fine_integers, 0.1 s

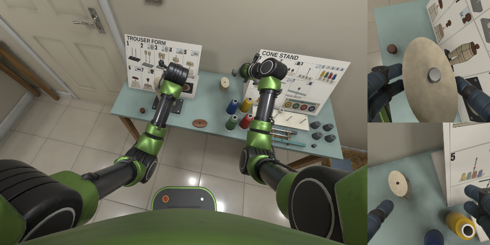R 688 -310 946, 48 -21 -85, -39 -92 0, 91, tips 0 -55 145, 12 54 147, -12 53 147. L 643 95 954, 28 46 -84, 85 -53 -1, 59, tips 0 39 145, 12 -39 146, -12 -37 146. Base. Camera 98 -1 1595, 46 0 -89, 1 -100 0
68807,-30999,94645,28582,-5853,8117,9124,0,-5488,14508,1152,5361,14670,-1152,5331,14658,64304,9473,95352,-24236,-13468,-6998,5934,0,3861,14487,1151,-3898,14604,-1152,-3668,14628,0,0,0

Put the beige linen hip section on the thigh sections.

68791,-31016,94649,28583,-5853,8116,9177,0,-5513,14506,1151,5397,14666,-1151,5367,14655,64308,9503,94678,-24242,-13471,-7010,4434,0,3261,14487,1151,-3298,14604,-1152,-3107,14559,-2,2,0
